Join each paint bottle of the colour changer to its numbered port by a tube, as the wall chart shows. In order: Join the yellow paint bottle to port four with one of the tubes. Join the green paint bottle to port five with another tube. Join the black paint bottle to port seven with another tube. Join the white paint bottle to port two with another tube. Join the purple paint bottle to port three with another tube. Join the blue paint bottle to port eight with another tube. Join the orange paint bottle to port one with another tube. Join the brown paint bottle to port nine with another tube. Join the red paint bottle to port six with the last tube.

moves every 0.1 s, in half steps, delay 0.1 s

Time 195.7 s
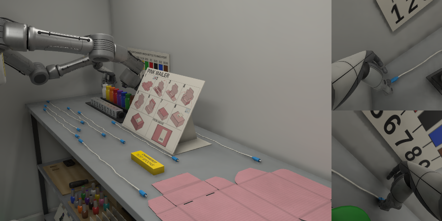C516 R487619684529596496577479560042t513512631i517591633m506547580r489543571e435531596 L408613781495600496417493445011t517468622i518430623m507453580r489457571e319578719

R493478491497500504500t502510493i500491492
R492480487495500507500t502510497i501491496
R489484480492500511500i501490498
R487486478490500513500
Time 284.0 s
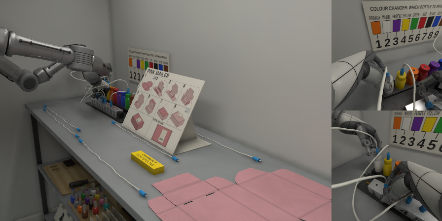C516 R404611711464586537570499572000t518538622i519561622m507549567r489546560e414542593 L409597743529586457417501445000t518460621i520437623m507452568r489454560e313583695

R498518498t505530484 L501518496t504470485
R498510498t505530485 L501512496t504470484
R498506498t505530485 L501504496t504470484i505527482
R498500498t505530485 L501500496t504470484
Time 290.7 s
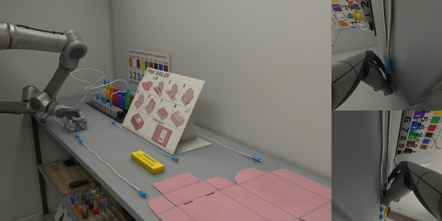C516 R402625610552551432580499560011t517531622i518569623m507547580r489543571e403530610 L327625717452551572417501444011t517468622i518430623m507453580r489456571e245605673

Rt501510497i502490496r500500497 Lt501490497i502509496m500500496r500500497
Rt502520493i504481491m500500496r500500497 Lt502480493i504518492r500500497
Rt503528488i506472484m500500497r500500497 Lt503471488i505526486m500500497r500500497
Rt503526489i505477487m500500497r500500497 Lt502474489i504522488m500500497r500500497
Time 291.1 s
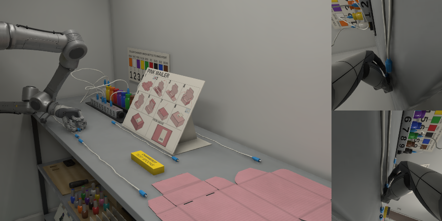C516 R402625610552551431580499560000t518539620i520563620m507547576r489544567e403530610 L327625717452551571417501444000t518461620i520437620m507453575r489456568e245605673

Rt502526489m500500497r500500497 L498506498t503474488i504523487m500500497r500500497
R499496496t503527488i505476486m500500497r500501497 L498496498t503473487i505524486m500500497r500500497
R499482496t503527487m500500497r500501497 L498482500t503472487m500500497r500499497
R501464496t503527487i506475485m500500497r500501497 L498462500t503472486i505524485m500500497r500499497
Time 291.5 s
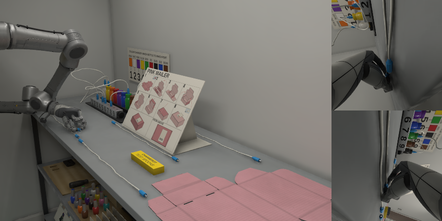C516 R402624610552551431580500560000t518539621i519562621m507547573r489544564e403530610 L327625717452551571417500444000t518461621i519438621m507453572r489456564e245605673

R499452496t502523489i504478487m500500497r500501497 L496450497t502476489i504520488m500500497r500499497
R499464496t501518492i503483491m500500497r500501497 L497462495t501482492i503516492m500500497r500499497
R499484496t501513495i502488494m500500497 Lt501487495i502511495m500499497r500499497
Rt501509497i500492496m500501498r500502499 Lt500491496i500509496
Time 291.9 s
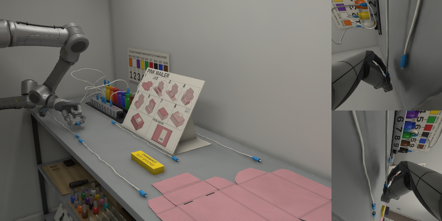C516 R401617610552551432580500560000t518539621i522562622m507547568r489546560e404523610 L327617717452551571417500444000t518460621i521438622m507452567r489454560e246605674

Rt501509497 Lt500491496i499508496m500498499r499499499
R500500498t501509497 Lt500491496m500499500r500499500
Rt501509497r500500501 Lt501490496m500500501r500499501
Rt501509497 Lt501488496i502510496r500500501
Lt501488496
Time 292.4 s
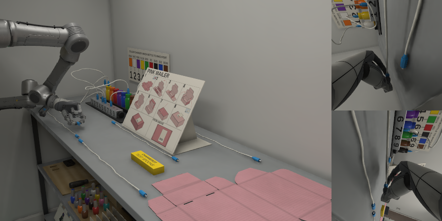C516 R402617610552551431580500560000t518539621i520562622m507548567r489547560e404523610 L327617717452551571417500444000t518461621i519438621m507451567r489453559e246605674

L500498498t501488496
Lt501488496
Lt501489496
Lt500489496
Lt500490496i501509496
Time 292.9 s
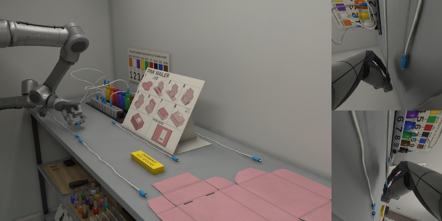C516 R402617610552551431580500560000t518539621i520562622m507548567r489547560e404523610 L327617717452551571417500444000t518461622i520438622m507451567r489453560e247605674

Lt500490496
R502472500507500505500 L502472498490502497500t500491497
R505430507520500513500e525410477 L508432497477506489500t500491497e509502505
R504404513529500520500t501509496e531372466 L515410494470508482500t501489496e531498523
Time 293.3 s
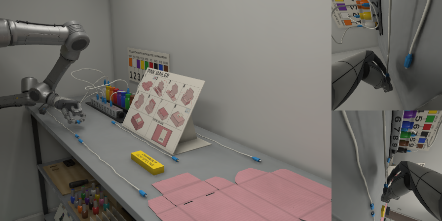C516 R402611612550558435580499560000t518539621i520562622m507548567r489547560e407515608 L328611717455558568416499446000t518461622i519438622m507451567r489453560e248605675

R500402516531502523500t501512495i501489495e533374450 L519414491471510480500t501487495i502512495
R499406520531502523500t502514494i502487493 L525422491473512478500t501485494i503514493
R499410522531502523500t502518492i503484491m500500501 L527428492473512476500t501483493i503515492
R501416524531502523500t503520491i504482489 L530434490473510476500t501481492i503517491
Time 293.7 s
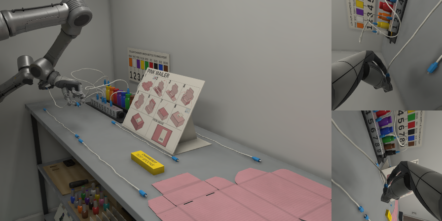C516 R402592617538578451580498560000t518539621i519562622m507548567r489547560e414490596 L334595715471578556412502453000t518461622i520438622m507451567r489453560e256605679

R504420531531502523500t503523490i504480488 L536438491473510476500t502480491i503518490
R512426544531502523500t503523490e533456408 L546444490473510478500t502479491
R522434558531502523500t504524489i505478487e533476410 L556450490471512480500t502480491
R532446571531500523500t503523489 L568456489470512482500t502480492
